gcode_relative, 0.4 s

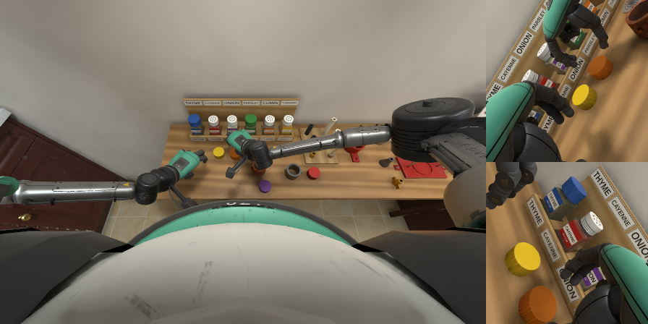R 411 27 863, 27 1 -96, 75 63 22, 54, tips 15 12 125, 24 81 125, 6 81 125, -10 40 66, -22 39 59. L 320 172 879, 30 3 -95, -80 56 -23, 53, tips 15 -13 124, 24 -81 125, 6 -81 125, -10 -40 66, -21 -39 60. Base. Head 0 63. Camera 68 0 1434, 44 0 -90, 0 -100 0

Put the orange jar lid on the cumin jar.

T1 G91 G1 X2.9 Y8.6 Z-28.9 A0.0 B0.0 C0.0 S60.6
T1 M100 (thumb) -0.1 -3.1 0.0
T1 M100 (index) -0.7 4.5 0.2
T1 M100 (middle) 0.0 4.2 0.0
